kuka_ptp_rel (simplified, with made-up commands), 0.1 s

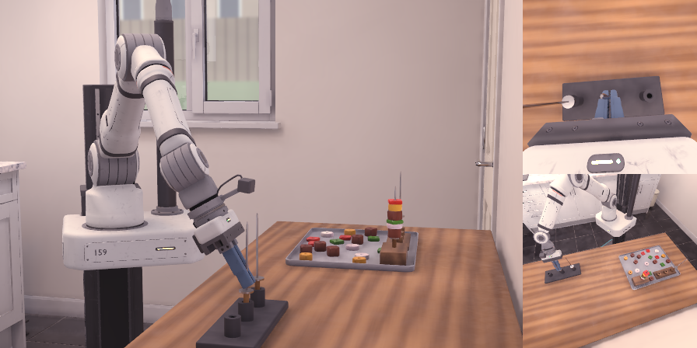R joints -8 46 83 39 40 98, 731 187 88, 23 44 -87, 88 -47 0, 3. Torso joints 510. Base. Camera 1973 -103 432, -96 25 -12, 25 97 0

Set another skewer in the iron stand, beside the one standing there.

PTP_REL {A1 0.09, A2 0.12, A3 -0.29, A4 -0.02, A5 0.53, A6 0.23}
GRIP(30.1)
